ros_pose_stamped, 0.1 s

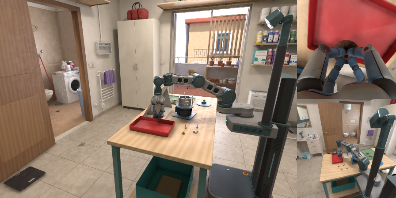R 676 313 96, 0 0 -100, 89 -45 0, 17, tips 0 -18 156, 17 0 157, 0 18 157, -19 0 157. Base. Camera 291 1435 585, 36 -88 -29, -93 -38 -1
pose: {position: {x: 0.6762, y: 0.3128, z: 0.0962}, orientation: {x: 0.850, y: 0.526, z: 0.001, w: 0.002}}
gripper: {position: 0.0166}
thumb: {thumb_x: 0.0000, thumb_y: -0.0176, thumb_z: 0.1564}
index: {index_x: 0.0171, index_y: 0.0000, index_z: 0.1566}
middle: {middle_x: 0.0000, middle_y: 0.0180, middle_z: 0.1570}
ring: {ring_x: -0.0186, ring_y: 0.0000, ring_z: 0.1569}
base: {forward: 0.0000, left: 0.0000, turn_left: 0.000}

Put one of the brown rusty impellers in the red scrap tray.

pose: {position: {x: 0.6847, y: 0.3172, z: 0.0731}, orientation: {x: 0.853, y: 0.522, z: 0.001, w: 0.002}}
gripper: {position: 0.0016}
thumb: {thumb_x: 0.0000, thumb_y: -0.0057, thumb_z: 0.1501}
index: {index_x: -0.0009, index_y: 0.0020, index_z: 0.1466}
middle: {middle_x: 0.0010, middle_y: -0.0020, middle_z: 0.1459}
ring: {ring_x: 0.0014, ring_y: 0.0020, ring_z: 0.1459}
base: {forward: -0.0001, left: 0.0000, turn_left: 0.000}
